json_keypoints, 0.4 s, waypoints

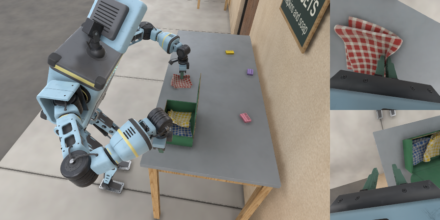R 484 -290 188, 0 18 -98, -1 98 18, 40. L 482 443 17, 0 0 -100, -16 99 0, 6. Base. Camera 601 -836 973, -13 69 -71, 98 18 0
{"right": {"points": [485.0, -311.8, 306.0, 484.7, -319.9, 182.6, 484.2, -260.5, 193.4]}, "left": {"points": [482.3, 442.9, 136.6, 480.3, 456.2, 16.7, 484.3, 430.8, 16.6]}, "base": [0.0, 0.0, 0.000]}

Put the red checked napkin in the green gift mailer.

{"right": {"points": [485.3, -311.6, 306.3, 484.9, -319.8, 182.8, 484.5, -260.4, 193.7]}, "left": {"points": [481.3, 442.0, 136.6, 479.8, 452.5, 16.7, 482.9, 432.7, 16.6]}, "base": [0.0, -0.1, 0.000]}
